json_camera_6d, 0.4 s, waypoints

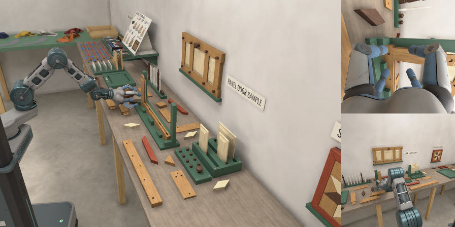R -225 -101 1800, 83 7 56, 55 -30 -78, 77, tips 0 -48 157, 48 0 157, 0 48 157, -48 0 157. Base. Camera 888, 2 -87 -49
{"arm": {"position": [-0.225, -0.101, 1.800], "rotation": [-0.109, -0.951, 0.289, 0.552, -0.300, -0.778], "gripper": 0.077, "thumb": [0.000, -0.048, 0.157], "index": [0.048, 0.000, 0.157], "middle": [0.000, 0.048, 0.157], "ring": [-0.048, 0.000, 0.157]}, "base": [0.000, 0.000, 0.000]}

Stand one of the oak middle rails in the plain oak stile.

{"arm": {"position": [-0.255, -0.093, 1.805], "rotation": [0.222, -0.787, 0.575, 0.872, -0.104, -0.479], "gripper": 0.081, "thumb": [0.000, -0.050, 0.158], "index": [0.050, 0.000, 0.157], "middle": [0.000, 0.049, 0.157], "ring": [-0.049, 0.000, 0.157]}, "base": [0.000, 0.000, -0.001]}
